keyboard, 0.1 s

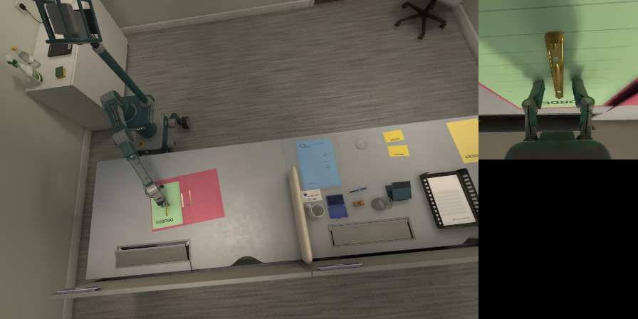R -643 1536 156, 7 91 -40, 98 0 18, 36. Base. Camera 2302, -8 95 29, 100 9 0

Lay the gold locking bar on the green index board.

> r6 w2
